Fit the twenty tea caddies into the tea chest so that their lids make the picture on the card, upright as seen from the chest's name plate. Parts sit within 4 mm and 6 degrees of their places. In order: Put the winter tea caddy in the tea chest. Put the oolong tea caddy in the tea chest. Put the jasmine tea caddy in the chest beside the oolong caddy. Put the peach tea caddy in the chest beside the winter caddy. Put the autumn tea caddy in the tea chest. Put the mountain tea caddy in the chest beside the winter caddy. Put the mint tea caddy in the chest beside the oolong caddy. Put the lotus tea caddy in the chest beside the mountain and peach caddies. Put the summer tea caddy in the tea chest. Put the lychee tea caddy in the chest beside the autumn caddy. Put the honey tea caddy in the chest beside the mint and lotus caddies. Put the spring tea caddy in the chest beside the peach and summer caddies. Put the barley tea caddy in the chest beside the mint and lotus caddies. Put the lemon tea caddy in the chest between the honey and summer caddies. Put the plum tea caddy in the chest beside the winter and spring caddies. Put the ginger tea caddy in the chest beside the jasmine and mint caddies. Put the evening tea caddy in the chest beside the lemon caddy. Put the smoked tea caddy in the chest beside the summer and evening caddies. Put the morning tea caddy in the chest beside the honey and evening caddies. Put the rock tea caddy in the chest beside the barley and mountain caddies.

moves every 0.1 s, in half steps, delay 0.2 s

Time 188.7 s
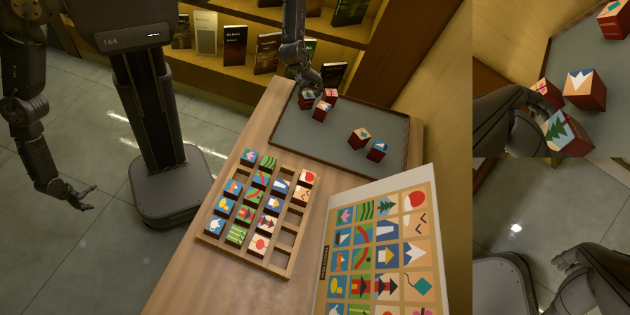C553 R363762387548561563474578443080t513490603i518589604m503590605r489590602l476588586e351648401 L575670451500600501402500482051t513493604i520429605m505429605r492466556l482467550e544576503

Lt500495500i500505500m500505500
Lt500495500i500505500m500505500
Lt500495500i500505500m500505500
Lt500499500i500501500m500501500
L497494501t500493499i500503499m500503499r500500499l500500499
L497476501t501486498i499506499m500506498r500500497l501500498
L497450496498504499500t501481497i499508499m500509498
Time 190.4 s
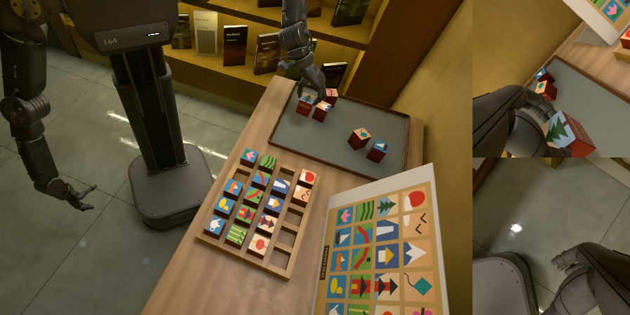C553 R363762387548561563474578443080t513490603i518589604m503590605r489590602l476588586e352648401 L565650421500600501416499555039t513487604i520435605m505435605r492467549l482467545e543574504

L454500366497598501500
L454500366497598501500
L453500368497598501500
L453502368497598501500
L456522379497590501500
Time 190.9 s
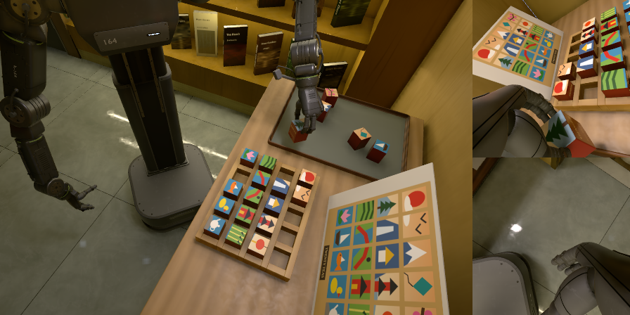C553 R363762387548561563474578443080t513490603i518589604m503590605r489590602l476588586e352648401 L556651392500600501475499597039t513487604i520435605m505435605r492466548l482466544e551582488

L460540392497578501500e506552376
L469554422498558499500t501482497r500499499l500499499e498542399
L479552450498538499500
L490534476498520499500
L495516493
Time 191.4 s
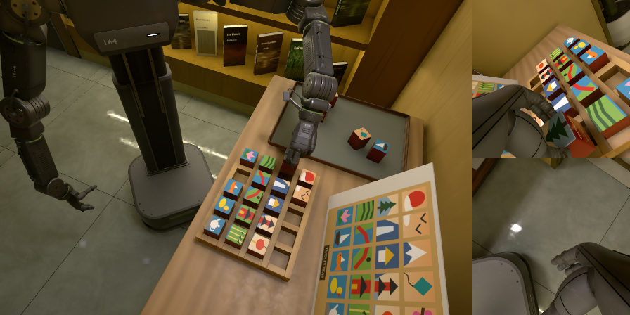C553 R363762386548561563474578444080t513490603i518589604m503590605r489590602l476588586e352648401 L548658369500600501534500594039t513487604i520435605m505435605r492465547l482466543e554593463

Lt501483497i500508499m499508498r499499500
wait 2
L499500502m500508498
hold
L499502502
L499506502
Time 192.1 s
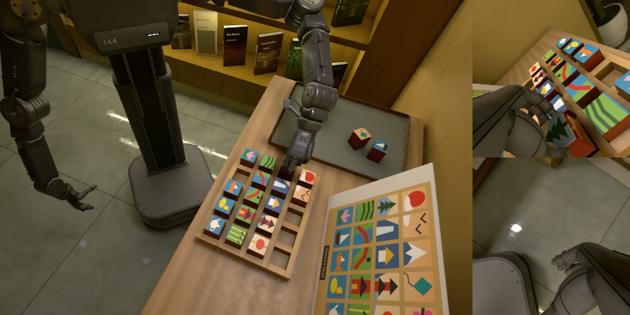C553 R363762387548561563474578443080t513490603i518589604m503590605r489590602l476588586e352648401 L547661367500600500539500592039t513487605i520435606m505435605r491464547l482465543e553596458

L499510502
L499510502
L499510502
L497510501
L497512501
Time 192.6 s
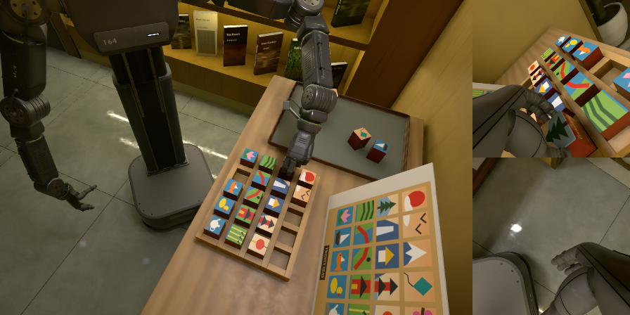C553 R363762387548561563474578443080t513490603i518589604m503590605r489590602l476588586e352648401 L547663367500600500539500592039t513487605i520435606m505435605r491464547l482465543e553597457

L499512502
L499512502
L499512502
L499512502
L499512502
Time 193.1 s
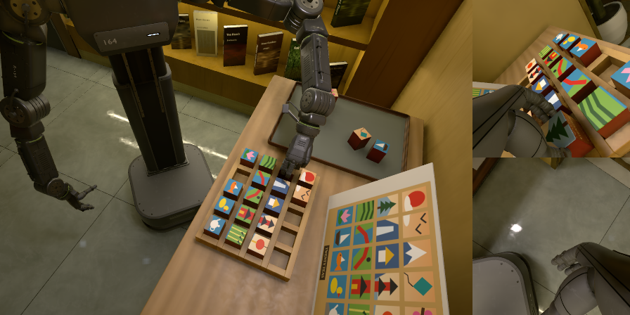C553 R363762387548561563474578443080t513490603i518589604m503590605r489590602l476588586e352648401 L547666367500600500539500592039t513487605i520435606m505435605r491464547l482465543e553598457

L499512502
L499512502
L499512502
hold
L498506504
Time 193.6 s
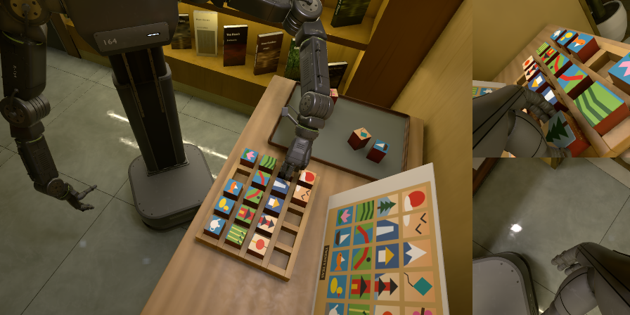C553 R363762387548561563474578443080t513490603i518589604m503590605r489590602l476588586e352648401 L547669367500600500539500592039t513487605i520435606m505435605r491464547l482465543e552599456

hold
L497504501
hold
Lt501487498i499507499m500506499
Lt500495500i500502500m500502500
L499502502500500500500t500501500i500499500m500499500
L499500502t500501500m500498500
L499498502t500501500i500498500m500497500
L497482501t500502500i500497500m500497500
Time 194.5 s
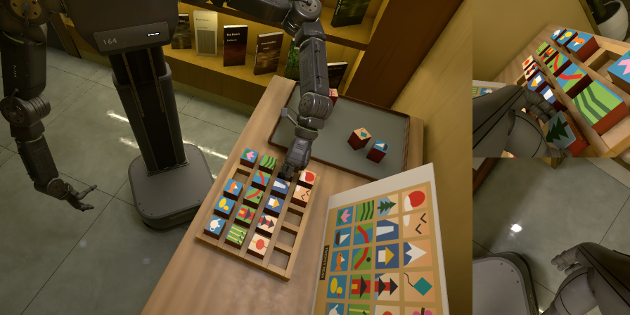C553 R363762387548561563474578443080t513490603i518589604m503590605r489590602l476588586e352648401 L547670367500600499539501592042t513489605i520434606m505435605r491464547l482465543e552600456

L499464502t500504500i500495500m500494500r500500501l500500501
L504448505501498498500m500495500l500500502
L514444512501494498500t500502500m500497500r500502505l501502503
L535456523500486500500r500501503l501502504
L560476537502478501500l500501502
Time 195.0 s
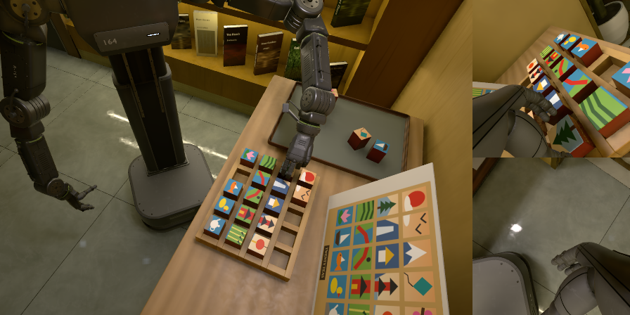C553 R363762387548561563474578444080t513490603i518589604m503590605r489590602l476588586e352648401 L547664367500600499538500592051t513493605i520429606m505429605r491465548l482465544e553598458

L591492554502470501500r500500502l500500501
L614498566500462500500l500500501
L631500578500456500500
L636498580500454500500r500500502l500500501
L638498581501452498500l501500501
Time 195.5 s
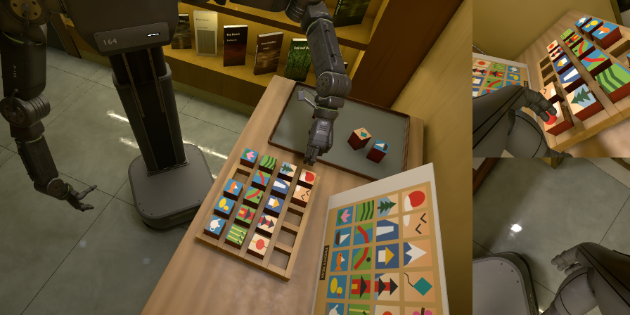C553 R363762387548561563474578443080t513490603i518589604m503590605r489590602l476588586e352648401 L565660377500600500519500598052t513493605i520429606m505429605r491466553l482467547e554593466

L637498579501452498500r500500502l501500501
L637498579501452498500l501500501
L634500579501454498500l500500501
L622504573499458497500l500500501e504500493
L604514563501464498500
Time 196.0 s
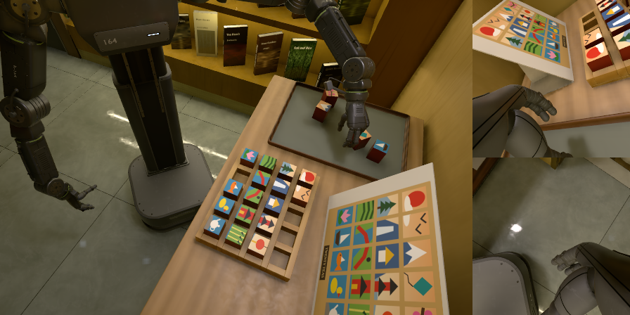C553 R363762387548561563474578443080t513490603i518589604m503590605r489590602l476588586e352648401 L595660394499600500483500599052t513493605i520429606m505429605r491466555l482467549e554591474

L577522546501472498500
L550528529501482498500
L525522516
hold
hold
